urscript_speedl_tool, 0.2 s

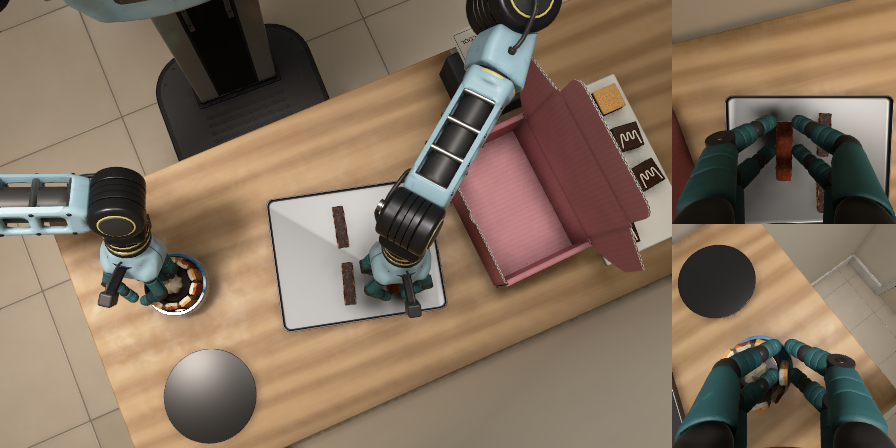R -282 973 35, -10 90 -43, -97 -1 22, 2, tips 19 -10 130, 19 8 130, -19 11 131, -19 -13 131. L 98 991 42, 0 95 -30, -99 -4 -14, 15, tips 19 15 131, 19 -15 131, -19 -16 131, -19 17 131. Base. Camera 1060, 1 99 13, 100 -1 0

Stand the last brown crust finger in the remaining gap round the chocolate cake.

speedl(in_tool([0.006, 0.000, -0.012, 0.00, 0.00, 0.00]), a=5) # right
rq_move(218) # right
set_thumb([0.000, -0.008, 0.003]) # right
set_index([0.000, 0.011, 0.002]) # right
set_middle([0.000, 0.012, 0.002]) # right
set_ring([0.000, -0.008, 0.002]) # right
speedl(in_tool([-0.045, 0.068, -0.057, -0.20, -0.47, -0.47]), a=5) # left
rq_move(220) # left
set_thumb([0.000, 0.000, 0.000]) # left
set_index([0.000, 0.000, 0.000]) # left
set_middle([0.000, 0.000, 0.000]) # left
set_ring([0.000, 0.000, 0.000]) # left
set_base([0.000, 0.000, 0.00])
